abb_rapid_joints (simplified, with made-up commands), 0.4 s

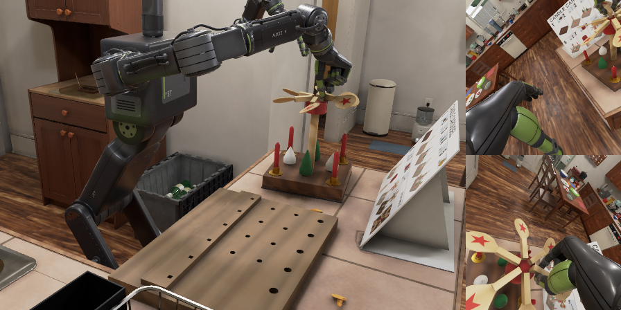R joints 108 18 -88 70 109 -66 -9, 556 19 271, 0 0 -100, 47 88 0, 1, tips 15 35 124, 16 57 125, 7 45 62, -10 43 56, -22 42 51. L joints 120 83 -71 125 96 -100 42, 340 340 321, 0 0 -100, -100 0 0, 96, tips 15 12 123, 21 -106 124, 4 -106 125, -13 -107 122, -28 -104 102. Torso joints 460. Base. Camera 813 -1186 563, -37 85 -37, 91 41 3
T_ROB_R: MoveAbsJ [107.9,18.2,-88.2,69.9,109.3,-66.0,-9.0], v10, fine, tool0;
T_ROB_R: g_MoveTo 1.1;
T_ROB_R: Set_thumb [15.0,34.8,124.0];
T_ROB_R: Set_index [16.0,56.6,124.9];
T_ROB_R: Set_middle [6.8,45.1,62.3];
T_ROB_R: Set_ring [-9.7,42.7,55.8];
T_ROB_R: Set_little [-22.1,41.8,51.0];
T_ROB_L: MoveAbsJ [120.0,83.2,-71.0,125.0,96.3,-100.4,42.3], v10, fine, tool0;
T_ROB_L: g_MoveTo 96.0;
T_ROB_L: Set_thumb [15.0,12.0,123.1];
T_ROB_L: Set_index [21.1,-105.7,124.2];
T_ROB_L: Set_middle [4.0,-106.2,125.3];
T_ROB_L: Set_ring [-12.5,-106.9,121.5];
T_ROB_L: Set_little [-28.1,-104.4,102.2];
Set_torso [459.6];
Set_base [0.0,0.0,0.0];

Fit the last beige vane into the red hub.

T_ROB_R: MoveAbsJ [107.3,18.2,-88.4,70.2,108.9,-65.5,-8.9], v20, fine, tool0;
T_ROB_R: g_MoveTo 0.0;
T_ROB_R: Set_thumb [16.7,46.6,120.1];
T_ROB_R: Set_index [17.9,44.7,120.6];
T_ROB_R: Set_middle [6.8,45.1,62.1];
T_ROB_R: Set_ring [-9.9,42.2,56.3];
T_ROB_R: Set_little [-21.8,41.9,51.0];
